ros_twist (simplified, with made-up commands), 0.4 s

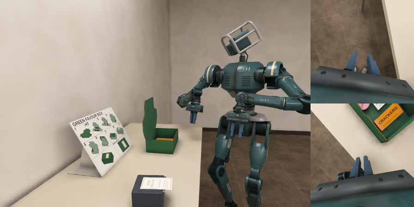R 380 -198 920, 28 1 -96, 1 -100 0, 10. L 463 128 914, 34 1 -94, 2 -100 -1, 30. Base. Camera 1489 494 1266, -72 -68 -16, -68 73 -4

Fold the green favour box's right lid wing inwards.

right_twist: {linear: {x: 0.000, y: 0.000, z: 0.000}, angular: {x: 0.00, y: 0.00, z: 0.00}}
right_gripper: {position: 0.010}
left_twist: {linear: {x: 0.000, y: 0.000, z: 0.000}, angular: {x: 0.00, y: 0.00, z: 0.00}}
left_gripper: {position: 0.030}
cmd_vel: {linear: {x: 0.112, y: 0.122}, angular: {z: -0.469}}
